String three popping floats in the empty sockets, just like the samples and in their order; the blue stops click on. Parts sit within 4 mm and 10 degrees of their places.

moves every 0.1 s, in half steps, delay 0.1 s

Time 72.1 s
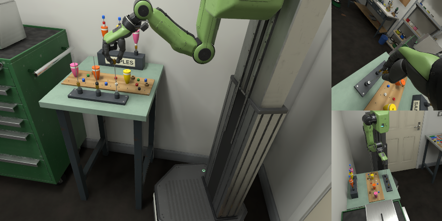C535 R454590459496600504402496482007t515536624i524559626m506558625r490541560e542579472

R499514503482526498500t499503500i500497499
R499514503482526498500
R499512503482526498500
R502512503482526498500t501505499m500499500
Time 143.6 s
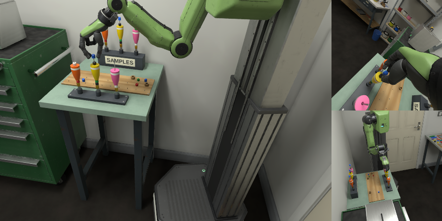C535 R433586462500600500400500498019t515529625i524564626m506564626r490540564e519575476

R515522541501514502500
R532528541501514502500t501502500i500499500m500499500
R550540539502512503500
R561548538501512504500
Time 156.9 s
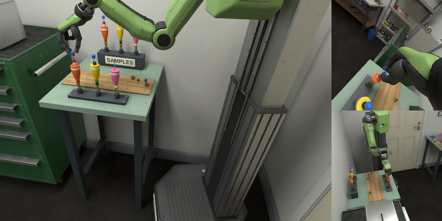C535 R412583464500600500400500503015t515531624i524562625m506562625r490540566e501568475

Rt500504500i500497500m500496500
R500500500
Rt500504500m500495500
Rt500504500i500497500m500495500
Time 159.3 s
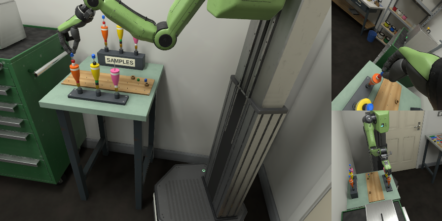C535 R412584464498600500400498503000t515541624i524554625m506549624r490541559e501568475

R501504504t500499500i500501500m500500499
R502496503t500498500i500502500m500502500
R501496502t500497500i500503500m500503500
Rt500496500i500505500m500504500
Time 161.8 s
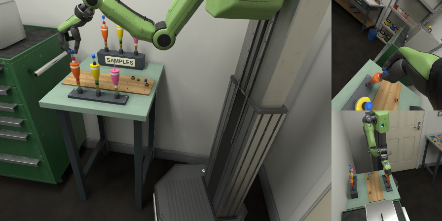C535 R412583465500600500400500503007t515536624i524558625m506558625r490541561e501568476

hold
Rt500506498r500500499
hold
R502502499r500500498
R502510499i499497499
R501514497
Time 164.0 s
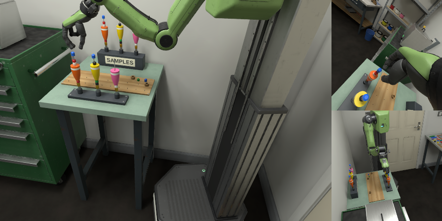C535 R418580470497600501400497508016t515532624i524563625m506562625r490540566e508571481

R574540540506506501500t500505498i499497499m500497499r500500499
R580550541508504502500t500501500i500499500m501500500r500500501
R585556542508502502500t500504499i500498500m500499500r500500498
R586558544508500502500i500499500r500500497
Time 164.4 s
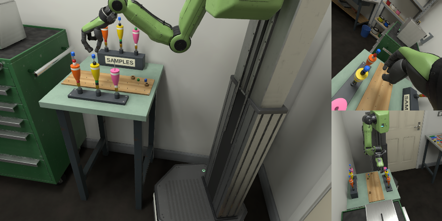C535 R434589479496600506401495512010t515536623i523561625m506561625r490540565e527575492

R585560545508498502500t500496501i500500501m500500501r500500501
R585562545508496502500
R583562546507494503500
R580560545507492503500
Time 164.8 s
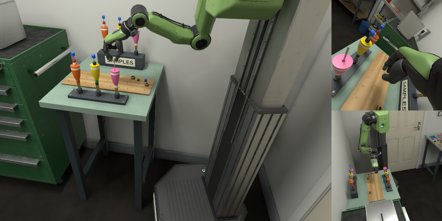C535 R452602489494599512401492510012t515534624i523561626m506561626r490540566e550572506

R576560543504488502500i500500499
R570558537503486501500
R561552534503486501500
R550544529502488499500
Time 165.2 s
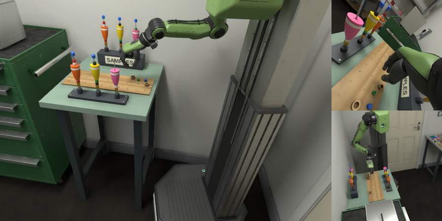C535 R466613497491599514400490502013t515533624i523561625m506561626r490540566e564564516

R543536525502490499500
R528526517502492499500
hold
R503502501
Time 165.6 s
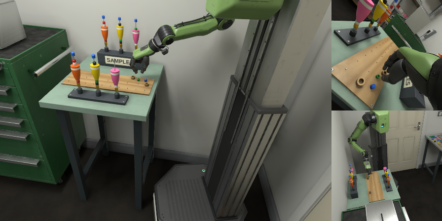C535 R475621503490598515401491493013t515532624i523561625m506561626r490540566e570556524

hold
hold
R497514499
R492538498
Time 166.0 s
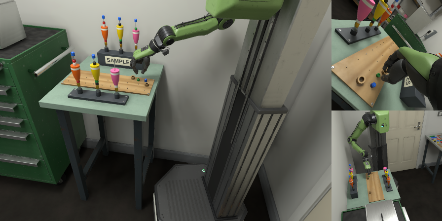C535 R475621502490598515401491493013t515532624i523561625m506561626r490540566e570556524

R492548498
R494544499t500501500m500498500
R497530499t500504500i500496501m500496500
R498514501
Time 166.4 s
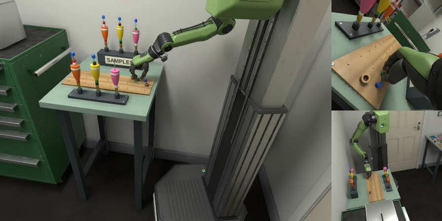C535 R474631502490598515401491493012t515533624i523561625m506560626r490540566e570562516

Rt500501500i500500499m500498500
R501504502t501505499i500499499m500497499r500500498
Rr500500497
Rm500496499
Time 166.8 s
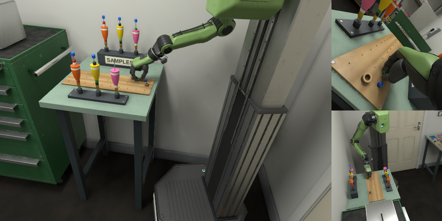C535 R474631502490598515401491493008t515535624i524559625m506558626r490540565e570562516

Rt501505499r500500497
R494492494r500501498
R488472482i500498499r500501498
R478448464501498502500
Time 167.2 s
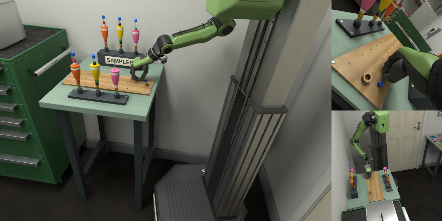C535 R473630501490598515401491493007t515536625i524559625m507557626r490541562e569563516

R472432447
R468424437503498501500
R468422437502496499500
R468424437500494500500
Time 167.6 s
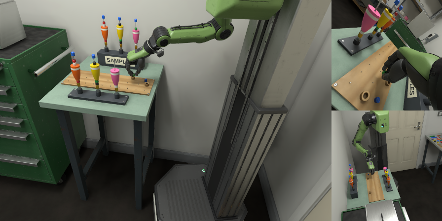C535 R467616490490598516401491492007t515535625i524558625m507557626r490541561e565568508

R466424438500494500500
R466424438500492500500
R465422437500490500500
R466424438499488498500
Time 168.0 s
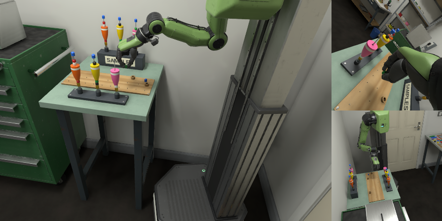C535 R460599477489598516401491486007t515535625i524558625m507557626r490541561e555576493

R466428441499486498500
R470436448499486498500
R479448457497488499500
R487468470497492499500t499505499i499499500m500497498
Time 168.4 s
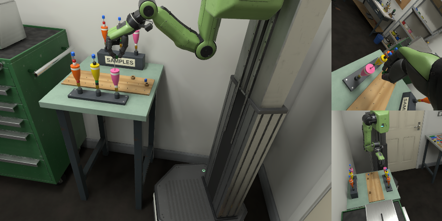C535 R454584466488598514403491477007t515535625i524558625m507557626r490541561e541579478

R496486486
R501498497500498500500
hold
R500500500t499504499
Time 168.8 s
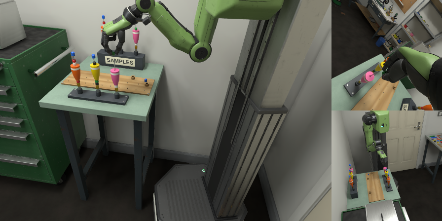C535 R453582463488598513404491474007t515536625i523559625m507557626r490541561e539579476

R502500492499498498500i500499500
R505502478498494497500t499503499m499498499
R505504475498494497500t500503499r500500501
R505506482499496498500
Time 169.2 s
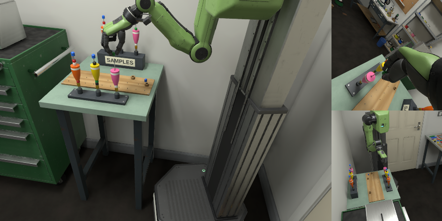C535 R453582460489599512404492472008t514535625i524559625m506557626r490541561e539579472

R504510492t500502499r500499502
R502516496t500504499m500497499
R500530500500500500500r499500500
R500548500t500505498i500498499
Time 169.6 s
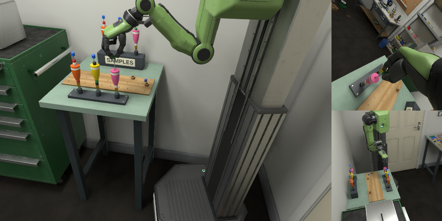C535 R454585459489599511405493470007t515535625i524559625m506557625r490540563e542579471

R502554499r500501498
R502548499
R500532500t500502500i500499500m500499500r500500499
R500516500t500500501i500501500m500501500r500500501
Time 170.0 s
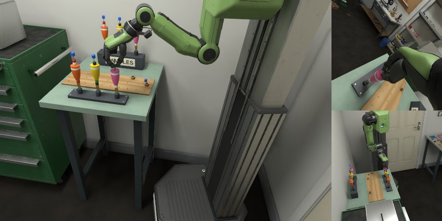C535 R454595458489599511405493470007t515536624i524558625m506557626r490541561e547579472

Rt500498500i500502500m500502500
Rt500497500i500504500m500503500
Rt500496500i500504500m500504500
Rt500494500i500504500m500505500r500499502
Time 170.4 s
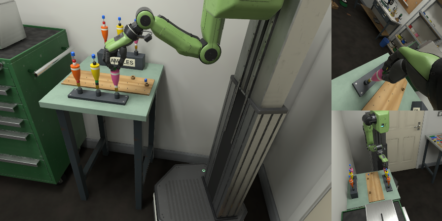C535 R454596459489599511405493470012t514533624i524561625m506560626r490541562e548579472

Rt501495500r500499503
Rt501496500r500499503
R497500509500504500500
R492498524498512501500r500500501
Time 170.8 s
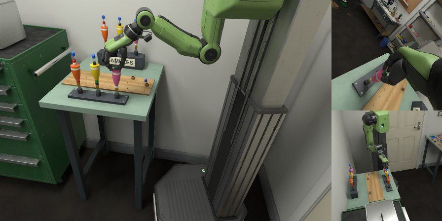C535 R454596459489599511405493471021t515528624i524564625m506564626r490540565e548579473

R497500538498516501500r500500501
R508504548498518501500t500502500i500499501m500499500
R523514552497520499500t500505499i500499500m500497499
R535524553496522498500t500502500m500499499
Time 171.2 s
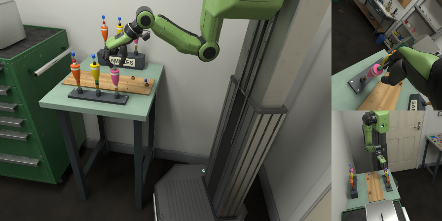C535 R454597467490599511402492482020t515528625i524564626m506564626r490540566e550578484

R546536558496522498500t500502500i500499500
R553544566496524498500
R557550572495524496500
R557550572493524497500
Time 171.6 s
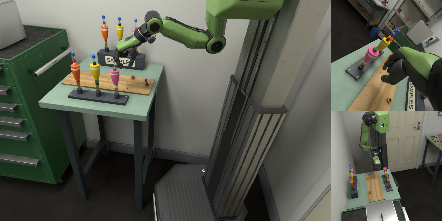C535 R464605480494599509400494500017t515531624i524563626m506563625r490540566e562572501

R555548569493522497500
R552544564493518497500
R547540560493516497500
R541534555493514497500
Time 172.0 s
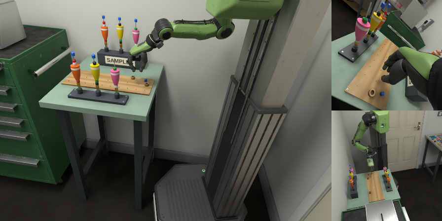C535 R476615494497600504401497514017t515531624i524563626m506563625r490540566e571560519

R535528546495512496500
R530524538495510496500
R518516524
hold
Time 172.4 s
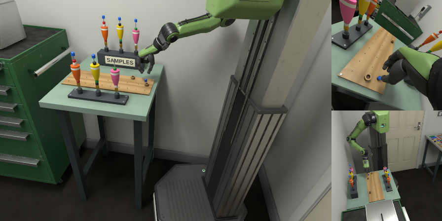C535 R483621503500600500403500523017t515531624i524563626m506563625r490540566e573552527

hold
hold
hold
R497524495
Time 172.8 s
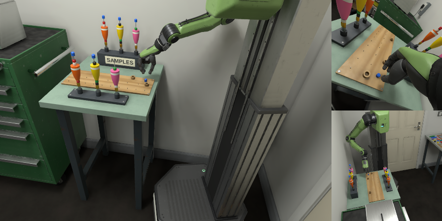C535 R484621504500600500403500523017t515531624i524563626m506563625r490540566e573552527

R494548492500498500500
R494550492500496500500
R497538495500496500500t500504500i500495500m500497501
R499524498t500505500i500494500m500496501
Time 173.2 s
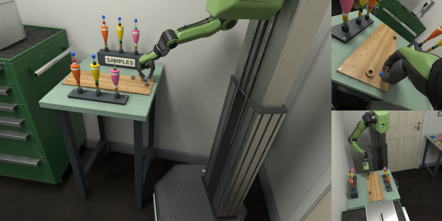C535 R483630502500600500402500521016t515531624i524563626m506563625r490540566e574558520

R500510500m500495500
Rt500502499i499497499m500498499
Rt500504499i499497499m500498499r500500498
Rt500505499i499497499r500500497
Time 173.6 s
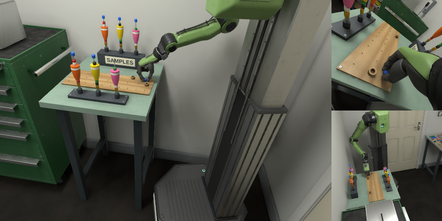C535 R482632502500600500402500520008t515535624i524557626m506559625r490540566e573559519

hold
R499498498r500500497
R491480487m500498499r500501498
R480460473501498502500
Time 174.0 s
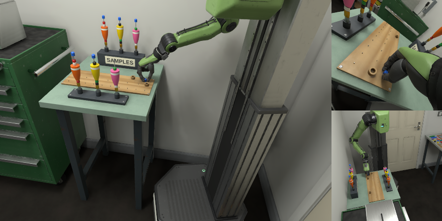C535 R483631502500600500402500520007t515536624i523557626m506559625r490540562e573559518

R469440456503498501500
R460430443503498501500
R454424437503496501500
R453424435503494501500
